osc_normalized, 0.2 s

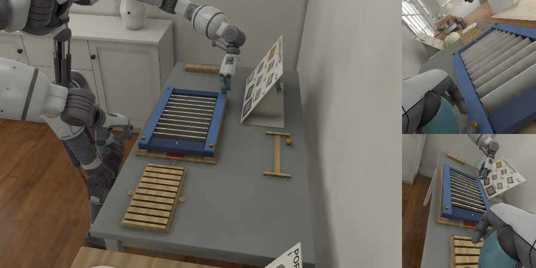R 337 -452 992, 0 0 -100, 47 88 0, 29, tips 24 24 134, 24 93 136, 9 55 93. L 626 189 877, 1 -5 -100, 1 100 -5, 13, tips 24 -35 133, 26 -81 136, 9 -54 92. Base. Camera 757 -1329 1736, -13 80 -59, 99 16 0

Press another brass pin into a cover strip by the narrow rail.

[0.000, 0.000, 0.000, 0.000, 0.000, 0.000, 0.50, 0.000, 0.000, 0.000, 0.000, 0.000, 0.000, 0.000, 0.000, 0.000, -0.015, -0.088, 0.004, 0.076, 0.008, 0.000, 0.80, 0.000, 0.000, 0.000, 0.000, 0.000, 0.000, 0.000, 0.000, 0.000, 0.000, 0.000, 0.000]
